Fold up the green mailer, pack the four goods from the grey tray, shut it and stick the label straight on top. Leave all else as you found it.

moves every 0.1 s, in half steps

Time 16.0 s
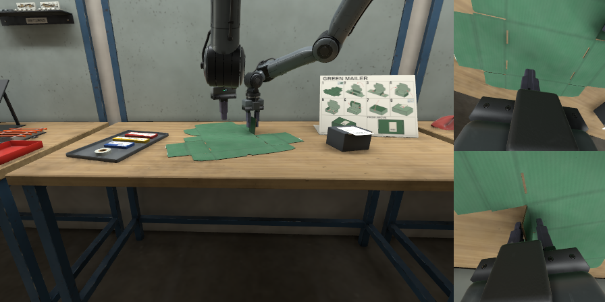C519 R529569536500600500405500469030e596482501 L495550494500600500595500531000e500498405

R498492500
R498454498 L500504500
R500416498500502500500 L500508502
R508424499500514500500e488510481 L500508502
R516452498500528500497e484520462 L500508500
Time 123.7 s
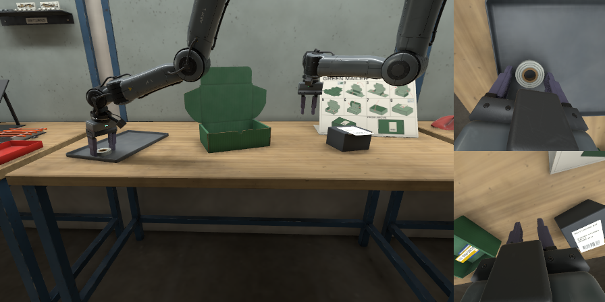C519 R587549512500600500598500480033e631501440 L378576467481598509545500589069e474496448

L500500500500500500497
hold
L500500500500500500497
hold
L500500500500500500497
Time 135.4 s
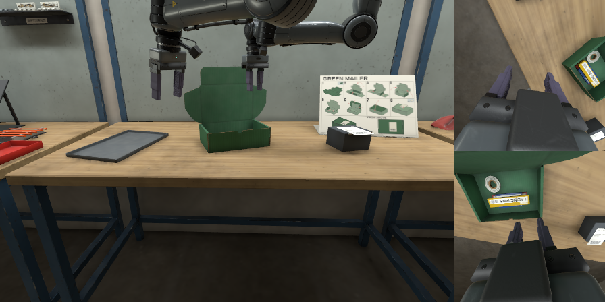C519 R525522496500600500590500543033e604473466 L455520428483598512556500583069e525470359

B494502553
B495502544
B496501534
B497501523
B498501512
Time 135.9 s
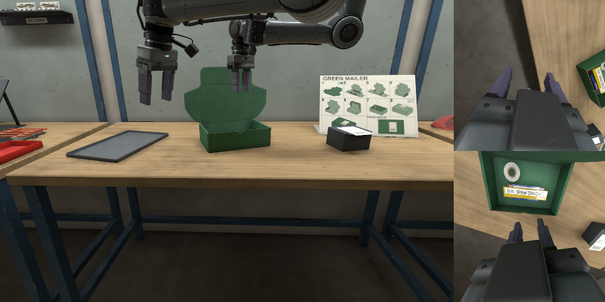C519 R512522487500600500582500557033e595473469 L454520409481598509543500590069e534470352

hold
hold
hold
hold
hold
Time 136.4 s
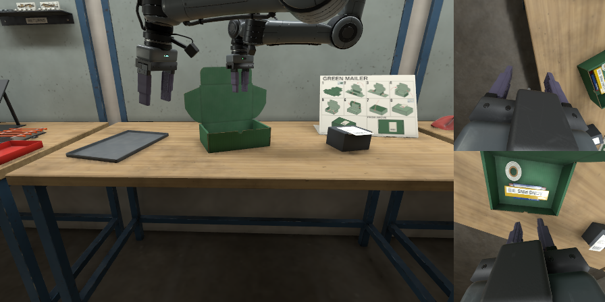C519 R512522487500600500582500557033e595473469 L454520408481598509543500590069e534470351

R525510512500486500500 L498506522498514500497
R550518525500470500500 L498510546496530500500
R561522530500466500500 L497512554496534500500
R558522528500466500500 L497514552496534500500
R558522526498466500500 L497514552496534500497
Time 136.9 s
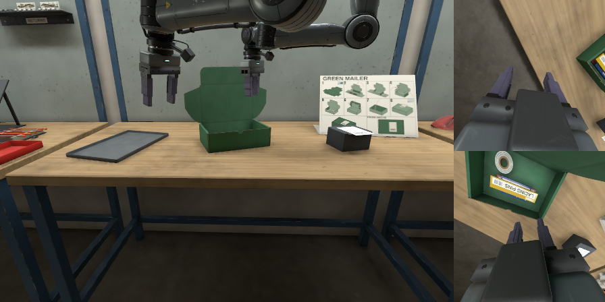C519 R525527493500600500563500577033e605474463 L453523420484598510566503575063e525472354

R558520528500466500500 L497512554498534500500
R557522530500466500500 L495512552498536500500
R558522528500466500500 L497512552496534500497
R558522528500466500500 L497512552496534500500
R560522528500466500500 L497512552496534500496
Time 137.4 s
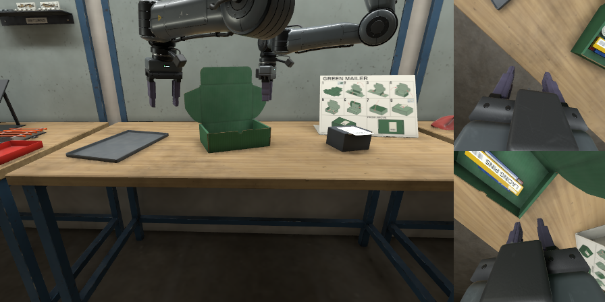C519 R541533501500600499535501594033e612474451 L452526434488599511587505550056e515474362

R560522528500466500500 L497512552496534500500
R558520528500466500500 L495512552498534500500
R553518531500464500500 L497512552498534500500
R549514537500466500497 L497512550496534500496
R538504548500466500500 L497514552496534500500
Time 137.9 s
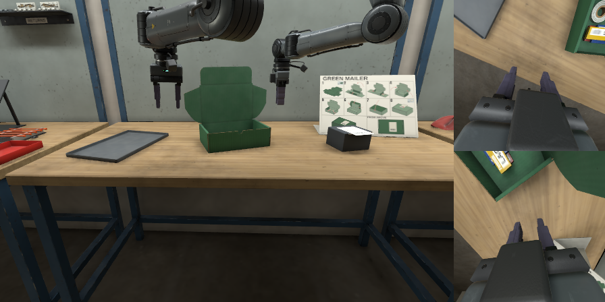C519 R556538510500600498502502600033e611473441 L451530449492599511598506519052e503474372

R524494559500466500500 L495514552496534500500
R505480575500468500500 L495512552496534500500
R487466587500470500500 L497510552498534500497
R477458594500474500500 L497512552498534500500
R476458584500476500500 L497512552496534500496
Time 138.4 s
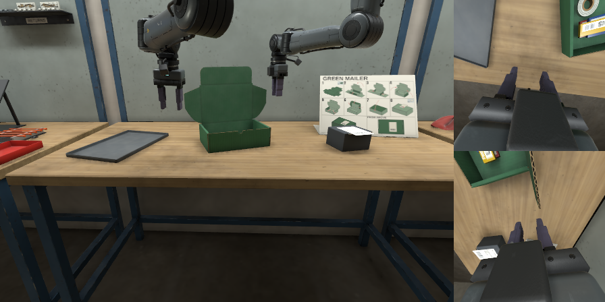C519 R555530532501600498473502596030e601475453 L450534463495599510599506486045e491471382

R483474551500486500500 L495512552496534500500
R494492518500496500500 L497512550496534500500
L498514546496534500500
L497512550498534500496
L495510552498534500500
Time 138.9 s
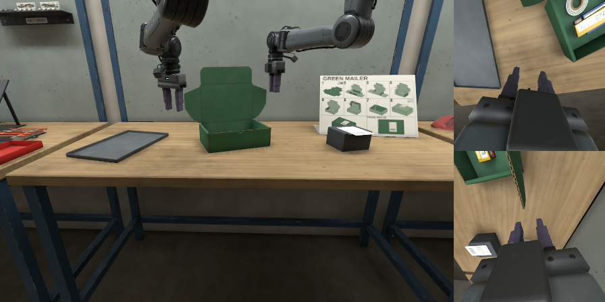C519 R553528536501600498469502595030e598475459 L449537477498600507589505454041e479464395

L495508550496534500500
L495506548496534500500
L496500546498534500497
L494496542498534500500
L492492539496534500496
